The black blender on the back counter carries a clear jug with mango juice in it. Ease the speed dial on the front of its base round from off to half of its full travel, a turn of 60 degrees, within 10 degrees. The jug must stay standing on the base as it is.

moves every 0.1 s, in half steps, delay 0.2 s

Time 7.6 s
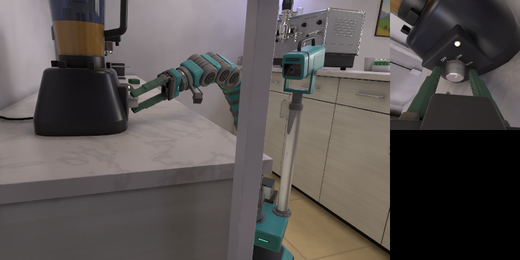C515 R464529423427534441489579560051e544521516

R580488518500504502500
R590478521500504502500e568490522
R586470519500504502500
R571472513500504502500
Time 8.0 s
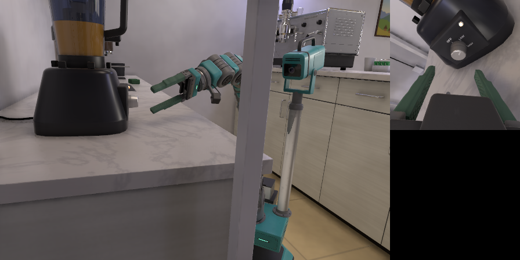C515 R480526426424532443488579560068e558519520

R551478510
R526486505
hold
hold
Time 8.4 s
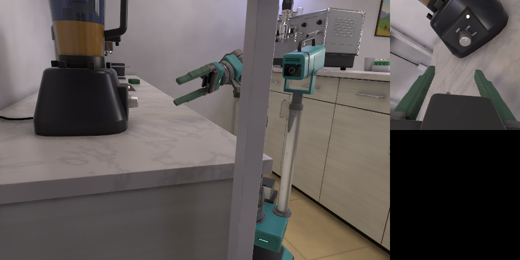C515 R492521428422531445488579560068e567518521

hold
R500498502
hold
hold
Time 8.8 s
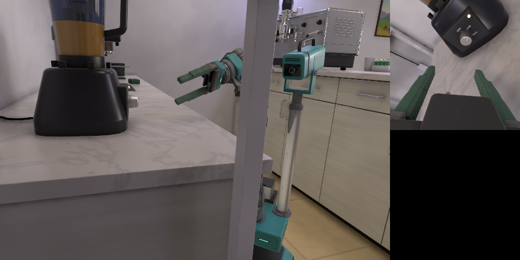C515 R492521428423531445489579560068e567518521

R498500502
hold
hold
hold
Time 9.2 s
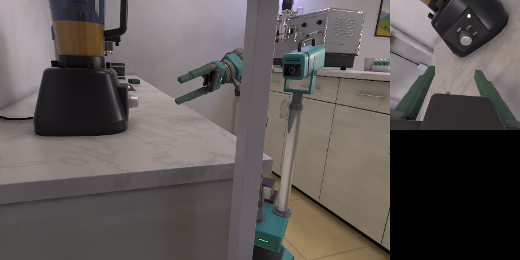C515 R492521428423531445489579560068e567518521

hold
hold
hold
hold
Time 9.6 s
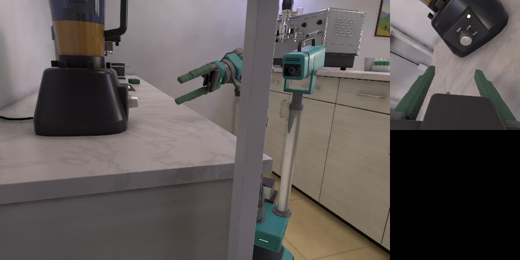C515 R492521428423531445489579560068e567518521

hold
hold
hold
hold
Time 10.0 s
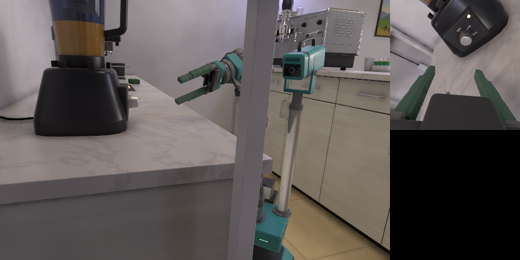C515 R492521428423531445489579560068e567518521

hold
hold
hold
hold
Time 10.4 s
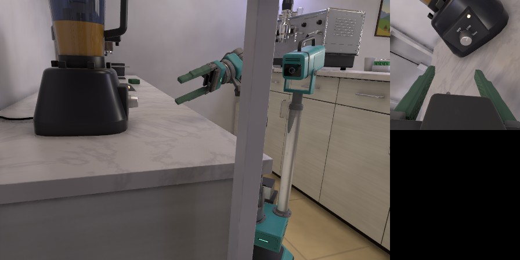C515 R492521428423531445489579560068e567518521

done
